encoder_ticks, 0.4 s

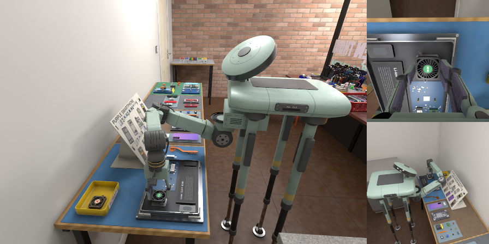R joints -6 110 -78 101 -68 97 15, 460 417 49, 0 0 -100, 99 10 0, 55. Torso joints 520. Base. Camera 261 961 651, 16 -88 -45, -98 -18 0
1975,3305,1159,3192,1280,3152,2215,55,520,0,0,2048

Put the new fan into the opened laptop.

1977,3302,1156,3198,1276,3148,2215,45,520,0,0,2048
